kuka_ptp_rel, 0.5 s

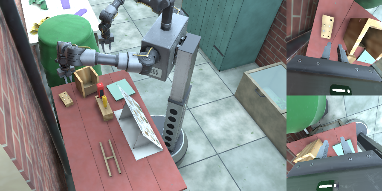R joints 108 4 -120 96 -59 15 -129, 507 -54 236, 0 0 -100, -75 -66 0, 40. L joints 102 30 -125 79 -63 16 -72, 601 323 200, 0 0 -100, -51 -86 0, 22. Torso joints 837. Base. Camera -359 1340 1576, 24 -61 -75, -91 -41 4

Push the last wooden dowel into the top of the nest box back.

R: PTP_REL {A1 0.05, A2 0.16, A3 0.05, A4 0.33, A5 0.01, A6 -0.15, A7 0.14}
L: PTP_REL {A1 -14.58, A2 -8.25, A3 -0.56, A4 -30.52, A5 3.73, A6 6.38, A7 -15.66}
